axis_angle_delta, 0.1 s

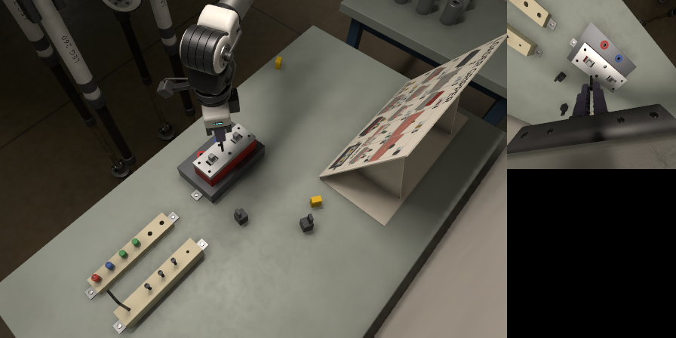R 652 -107 187, 1 0 -100, -79 61 0, 8. Base. Camera 1019 -389 823, -35 36 -87, 74 67 -2

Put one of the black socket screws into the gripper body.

position: -1.8 4.5 0.6; rotation: -0.01 0.04 1.00 11.5; gripper: 0.0
base: 0.0 0.0 0.0
